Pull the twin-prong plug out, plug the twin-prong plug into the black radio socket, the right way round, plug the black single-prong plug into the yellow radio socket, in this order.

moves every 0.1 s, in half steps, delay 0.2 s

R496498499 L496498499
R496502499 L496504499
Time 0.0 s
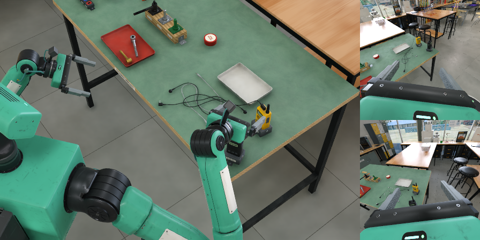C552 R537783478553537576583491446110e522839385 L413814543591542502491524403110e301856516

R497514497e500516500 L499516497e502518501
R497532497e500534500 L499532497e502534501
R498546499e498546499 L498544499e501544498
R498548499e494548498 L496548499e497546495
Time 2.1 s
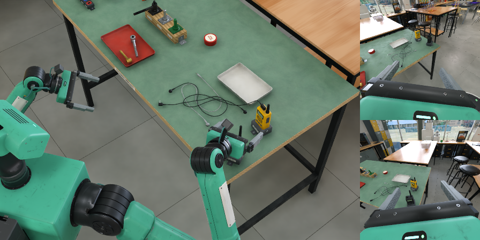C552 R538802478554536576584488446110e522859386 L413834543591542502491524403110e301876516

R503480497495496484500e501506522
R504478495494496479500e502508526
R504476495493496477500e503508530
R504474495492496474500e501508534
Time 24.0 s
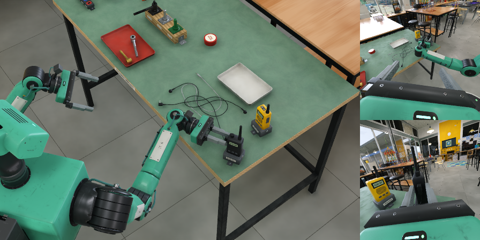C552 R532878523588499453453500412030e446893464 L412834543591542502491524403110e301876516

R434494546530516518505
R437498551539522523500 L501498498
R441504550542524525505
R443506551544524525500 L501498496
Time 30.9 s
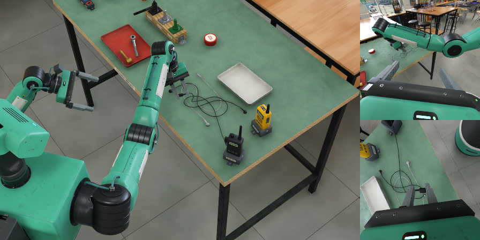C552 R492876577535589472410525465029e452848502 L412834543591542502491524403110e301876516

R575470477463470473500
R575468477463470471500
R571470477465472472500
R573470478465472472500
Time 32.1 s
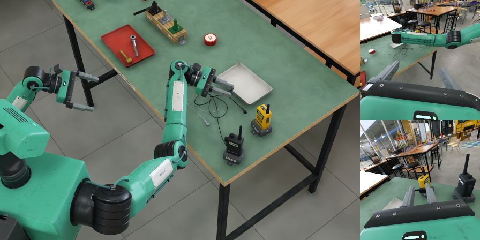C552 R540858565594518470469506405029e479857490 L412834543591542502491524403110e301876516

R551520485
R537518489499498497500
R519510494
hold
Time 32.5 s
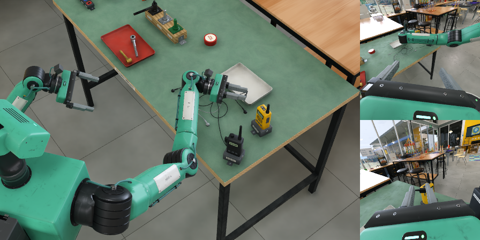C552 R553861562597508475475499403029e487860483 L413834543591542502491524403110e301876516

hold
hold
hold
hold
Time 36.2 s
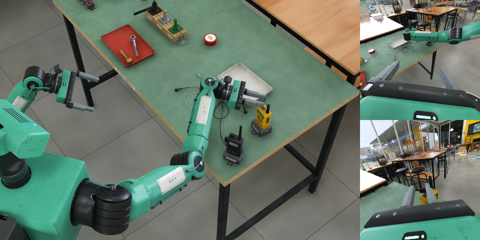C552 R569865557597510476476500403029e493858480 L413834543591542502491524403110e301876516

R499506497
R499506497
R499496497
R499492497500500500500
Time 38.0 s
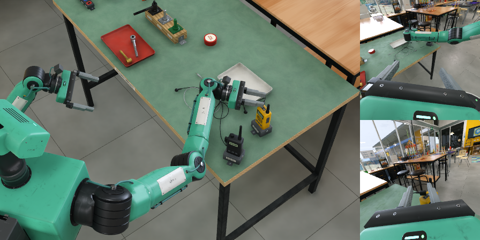C552 R569862557597505477477500403039e494859479 L413834543591542502491524403110e301876516

R499498496
hold
hold
hold
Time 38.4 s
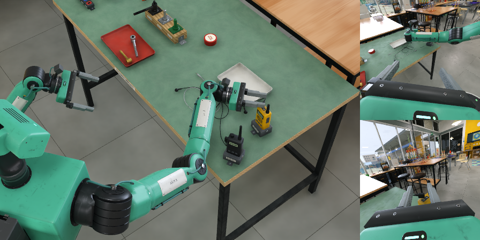C552 R570862556597500477477500403039e495860477 L413834543591542502491524403110e301876516

R499496497500500500478
hold
hold
hold
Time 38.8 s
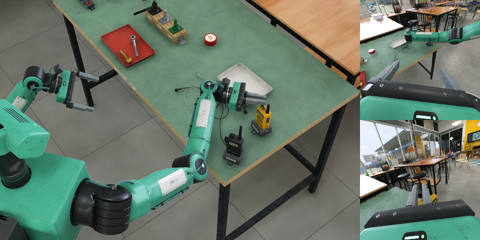C552 R570862556597500477477500403001e495860477 L413834543591542502491524403110e301876516

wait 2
R499500497
R497504497
R497508497
R499510497
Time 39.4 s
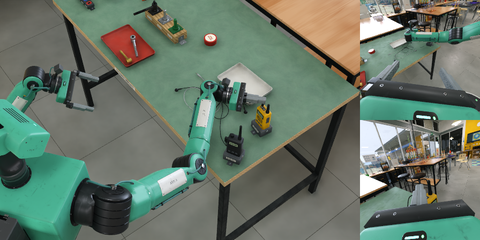C552 R570862556597500476476500403000e495860477 L413834543591542502491524403110e301876516

R499508497
R499510497
R501514498
R501518498
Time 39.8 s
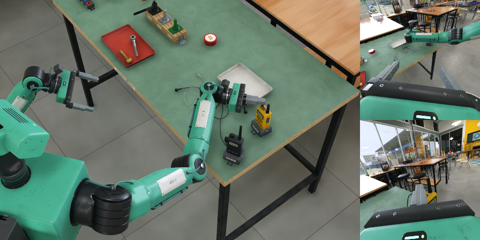C552 R569864556597499477477501403000e494860478 L412834543591542502491524403110e301876516

R499522497
R501526496
R501524498
R501526496
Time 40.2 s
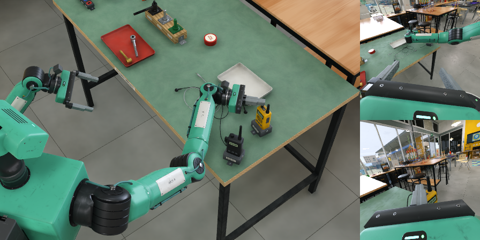C552 R569865556597498476476501403000e493860478 L412834543591542502491524403110e301876516

R501532498
R503502499500500500500
R503502499499500504500
hold
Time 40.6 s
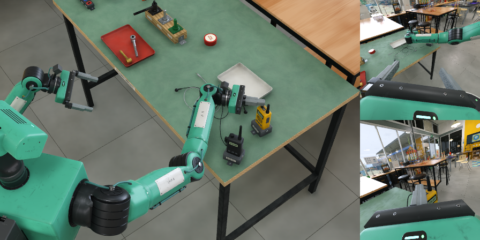C552 R569865556597497477477502403000e493860479 L412834543591542502491524403110e301876516

R499504496
hold
hold
R501496496499500504500
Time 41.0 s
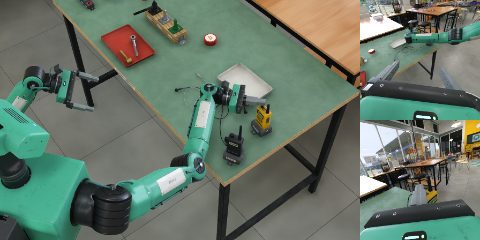C552 R570865556597498477477501403000e493860478 L412834543591542502491524403110e301876516

R499488497
R483478501
R460470506501502503519
R439460511504502514500
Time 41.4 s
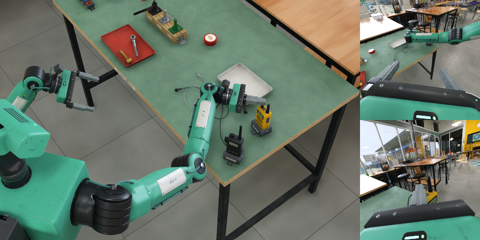C552 R569864556597499477477500403000e494860478 L413834543591542502491524403110e301876516

R428450514506500525540
R425444515509500537528
R430444513511500544535
R430444513510500546500
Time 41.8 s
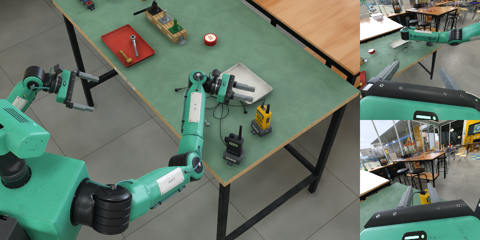C552 R556856559596513477476500403047e492860480 L413834543591542502491524403110e301876516

R432446513511502544522
R441454512509502537500
R457466509506500527500
R478482503504500514500
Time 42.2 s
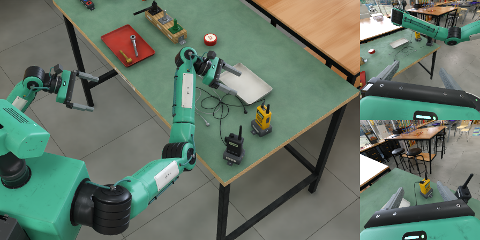C552 R541844563586546479476500403090e486855487 L412834543591542502491524403110e301876516

hold
R501498496
hold
R499496497500500500500
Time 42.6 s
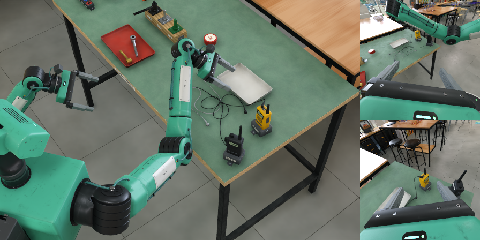C552 R537841564582554480476500403090e483851491 L412834543591542502491524403110e301876516

hold
R499498497
hold
hold
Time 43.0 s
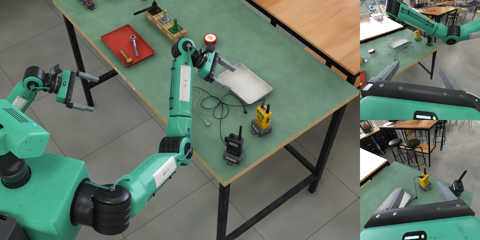C552 R537841564582554480476500403090e483851491 L412834543591542502491524403110e301876516

hold
hold
hold
hold
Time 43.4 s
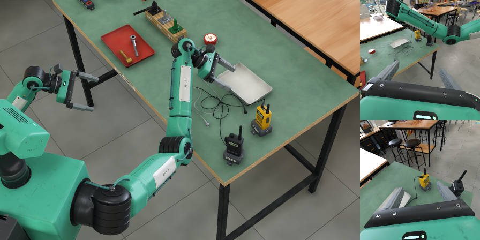C552 R537841564582554480476500403090e483851491 L412834543591542502491524403110e301876516

hold
hold
hold
hold
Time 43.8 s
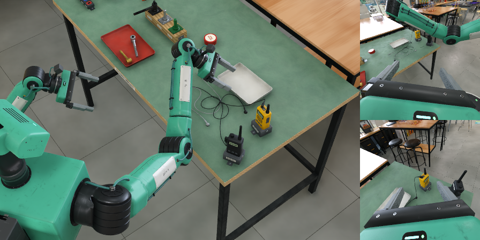C552 R537841564582554480476500403090e483851491 L412834543591542502491524403110e301876516

done
